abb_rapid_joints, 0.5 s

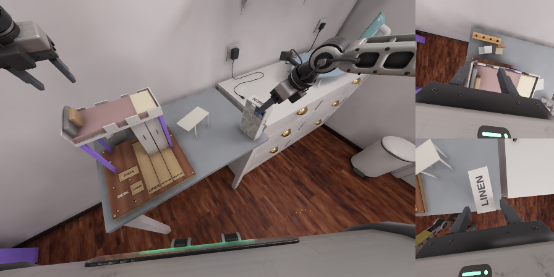R joints 113 60 -125 104 -85 50 8, 500 -270 206, 33 21 -92, 54 -84 0, 66. L joints 124 64 -113 101 -92 86 61, 486 362 340, 30 15 -94, 44 -90 0, 60. Torso joints 453. Base. Head -5 53. Camera 113 -7 538, 60 -5 -80, -9 -100 0
T_ROB_R: MoveAbsJ [112.6,60.2,-124.7,103.6,-85.5,50.4,7.7], vmax, fine, tool0;
T_ROB_R: g_MoveTo 65.6;
T_ROB_L: MoveAbsJ [123.9,63.5,-112.5,101.2,-91.7,85.9,61.3], vmax, fine, tool0;
T_ROB_L: g_MoveTo 59.7;
Set_torso [453.3];
Set_base [0.0,0.0,0.0];
Set_head [-5.1,53.1];

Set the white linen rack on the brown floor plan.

T_ROB_R: MoveAbsJ [105.2,58.2,-122.0,100.9,-89.2,47.2,8.9], vmax, fine, tool0;
T_ROB_L: MoveAbsJ [124.0,63.5,-112.5,101.1,-91.7,86.0,61.2], vmax, fine, tool0;
Set_torso [452.4];
Set_head [-4.9,53.0];
